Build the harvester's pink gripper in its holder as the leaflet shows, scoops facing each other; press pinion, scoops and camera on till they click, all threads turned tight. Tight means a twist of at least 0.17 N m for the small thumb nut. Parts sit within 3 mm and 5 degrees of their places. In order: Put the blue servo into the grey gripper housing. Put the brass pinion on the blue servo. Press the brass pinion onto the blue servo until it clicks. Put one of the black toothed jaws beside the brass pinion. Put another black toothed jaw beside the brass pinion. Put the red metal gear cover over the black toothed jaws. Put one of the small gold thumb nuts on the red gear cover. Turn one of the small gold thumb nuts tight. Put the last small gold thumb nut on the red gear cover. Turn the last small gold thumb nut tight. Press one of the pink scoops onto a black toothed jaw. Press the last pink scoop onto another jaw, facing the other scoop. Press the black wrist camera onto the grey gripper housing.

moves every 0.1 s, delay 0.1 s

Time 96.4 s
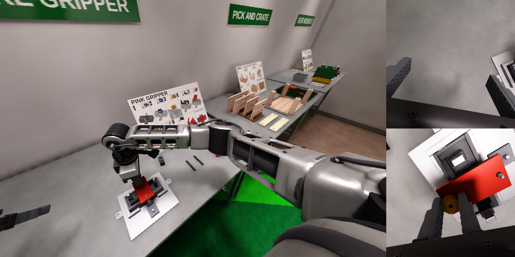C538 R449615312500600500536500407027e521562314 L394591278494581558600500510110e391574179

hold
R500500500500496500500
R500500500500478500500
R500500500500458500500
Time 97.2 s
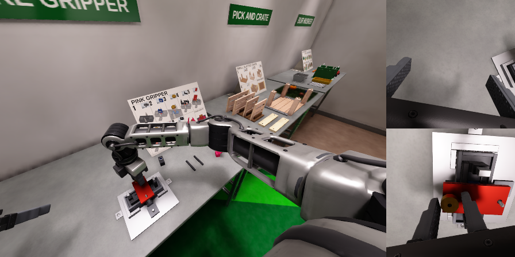C538 R449615312500600500588500452031e521559315 L394591278494581558600500510110e391574179

R500500500500447500500
R500500500500447500500
R500500500500447501500
R500500500500447501500
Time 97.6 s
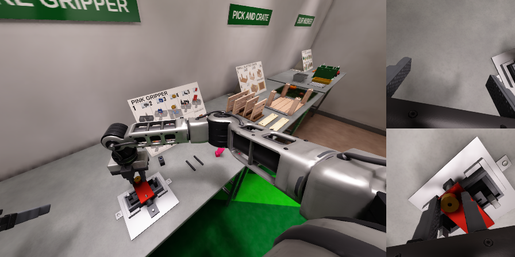C538 R449615312500600500596500528031e521556316 L394591278494581558600500510110e391574179

R500500500500447500500
R500500500500446500500
R500500500500446500500
R500500500500447500500
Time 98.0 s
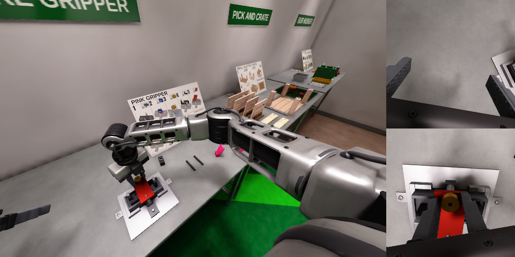C538 R449615312500600500539500592031e521553317 L394591278494581558600500510110e391574179

R500500500500447500500
R500500500500446500500
R500500500500446500500
R500500500499447500500
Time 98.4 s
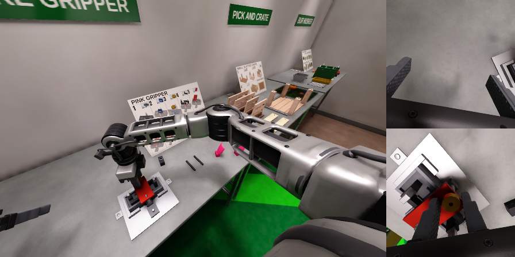C538 R449615312500600500472500596031e521551317 L394591278494581558600500510110e391574179

R500500500499447500500
R500500500500447500500
R500500500500447501500
R500499500500446501500
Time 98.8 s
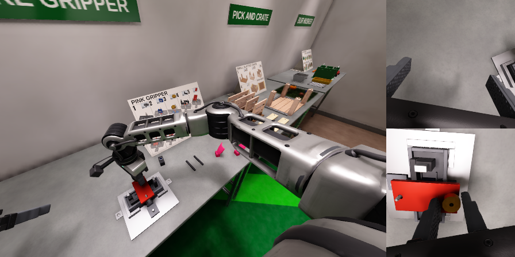C538 R449615312500600500412500548031e520549318 L394591278494581558600500510110e391574179

R500500500500446500500
R500500500500450500500
R500500500500469500500
R500500500500488500500
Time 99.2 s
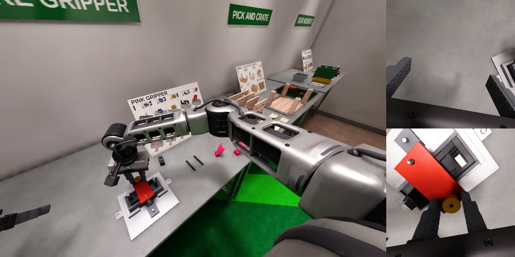C538 R449615312500600500404500473031e520548318 L394591278494581558600500510110e391574179

hold
R500500500500500500484
hold
hold
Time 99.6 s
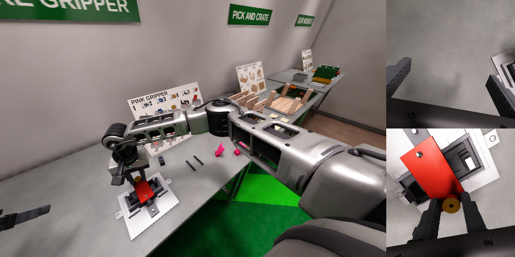C538 R449615312500600500407500463022e520547318 L394591278494581558600500510110e391574179

hold
R500500500500504500500
R500500500500522500500
R500500500500540500500
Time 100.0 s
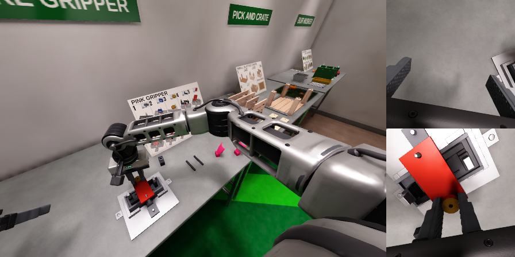C538 R449615312500600500405500469022e520547318 L394591278494581558600500510110e391574179

R500500500500549500500
R501500500500551500500
R501500500500552499500
R501500500500552499500
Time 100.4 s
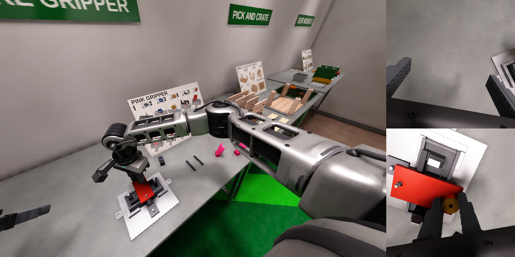C538 R449615312500600500408500539022e520549318 L394591278494581558600500510110e391574179

R501500500500551499500
R501500499500551500500
R501500499500552500500
R501500499500552499500e501509498
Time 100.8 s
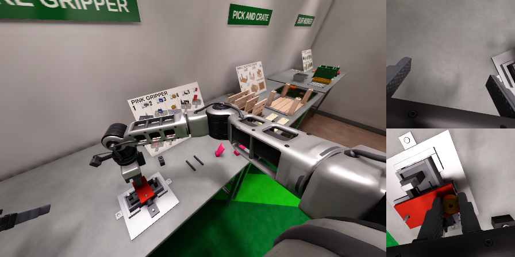C538 R449615312499600500459500591022e520550317 L394591278494581558600500510110e391574179

R501500499499551499500
R501500499499551500500
R502500499500552500500
R501500499500552499500
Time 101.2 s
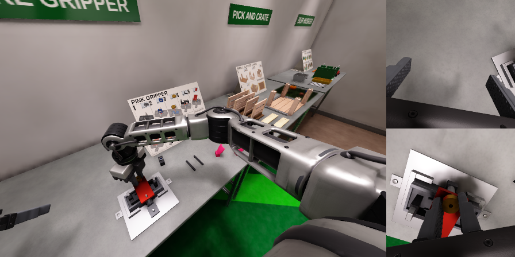C538 R449615312499600500533500594022e521553317 L394591278494581558600500510110e391574179

R501500498499551499500
R501499498499551500500
R501499498499551500500
R501500498499551499500
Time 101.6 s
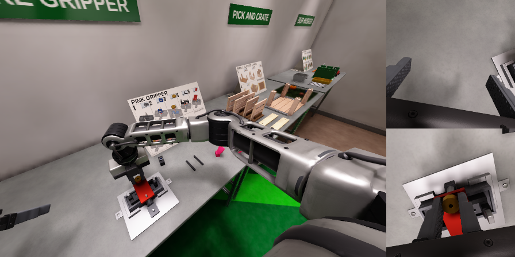C538 R449615312499600500589500546022e521555316 L394591278494581558600500510110e391574179

R501500498499552499500
R501500498500552500500
R500499498500552500500
R500499498499549500500
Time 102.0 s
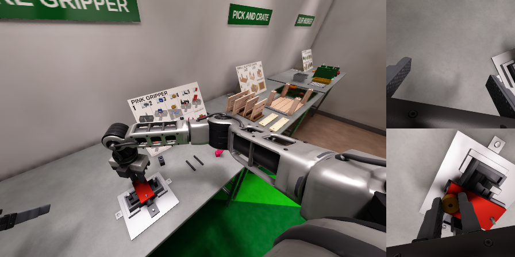C538 R449615312500600500593500464024e521558315 L394591278494581558600500510110e391574179

R501500499499532500500
hold
R502500500500502499500
hold
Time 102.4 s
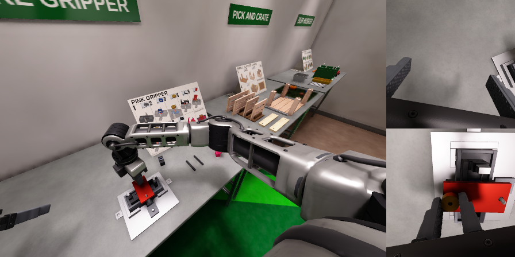C538 R449615312499600500580501440024e522560315 L394591278494581558600500510110e391574179

R502500500500502499500
R502500500500515499500
R501500500500526499500
R501500499500520499500
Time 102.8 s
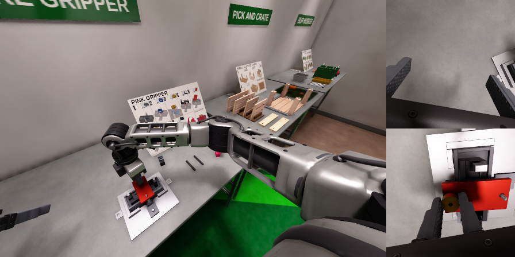C538 R449615312500600500570500428023e521560315 L394591278494581558600500510110e391574179

hold
hold
hold
R500500499500500500510
R500500499500500500509
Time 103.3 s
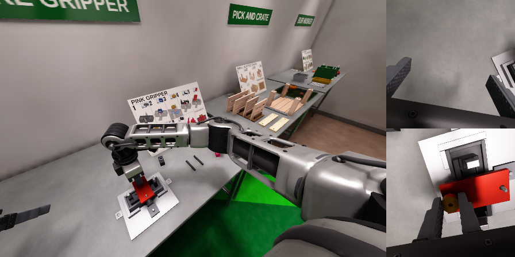C538 R449615312500600500561500421022e521561314 L394591278494581558600500510110e391574179

hold
hold
R500500500
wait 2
R500500500500477500500
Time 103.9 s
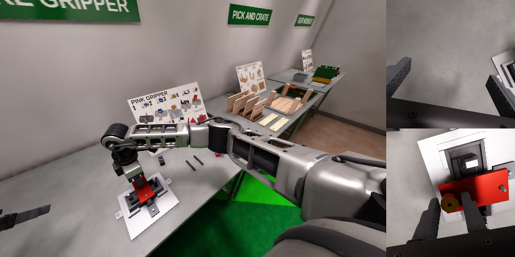C538 R449615312500600500561500421031e521561314 L394591278494581558600500510110e391574179

R500500500499454500500
R500500500500445500500
R500500501500444501500
R500500500500443500500
